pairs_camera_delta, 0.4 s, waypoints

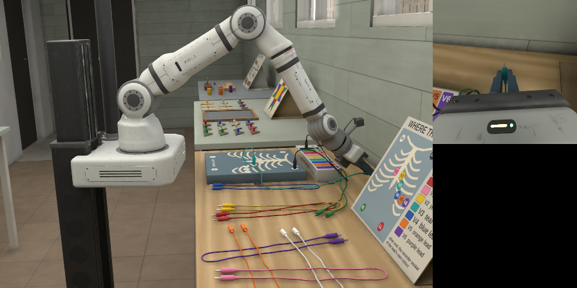R 473 83 1506, 72 59 36, 28 24 -93, 10. Base. Camera 1312, -3 -97 -23

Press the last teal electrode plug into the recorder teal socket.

position x=-21 y=-92 z=+7 rotation rx=+8.4 ry=+14.9 rz=+8.3 grip=-10
